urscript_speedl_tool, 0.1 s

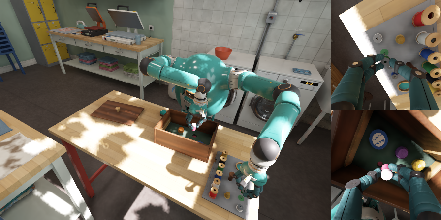R 173 568 656, -3 100 -1, -98 -3 -18, 15, tips 0 -16 145, 12 14 146, -12 17 147. L 333 622 339, 2 100 -2, -59 3 81, 9, tips 0 15 145, 12 -12 146, -12 -11 146. Base. Camera 679, 2 58 81, 100 -3 0

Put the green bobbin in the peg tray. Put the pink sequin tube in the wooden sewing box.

speedl(in_tool([-0.042, -0.064, 0.077, 0.04, -0.01, -0.04]), a=5) # right
rq_move(254) # right
set_thumb([0.000, 0.000, 0.000]) # right
set_index([0.000, 0.000, 0.000]) # right
set_middle([0.000, 0.000, 0.000]) # right
speedl(in_tool([0.021, -0.006, 0.039, 0.00, 0.00, 0.00]), a=5) # left
rq_move(255) # left
set_thumb([0.000, 0.000, 0.000]) # left
set_index([0.000, 0.000, 0.000]) # left
set_middle([0.000, 0.000, 0.000]) # left
set_base([0.000, 0.000, 0.00])
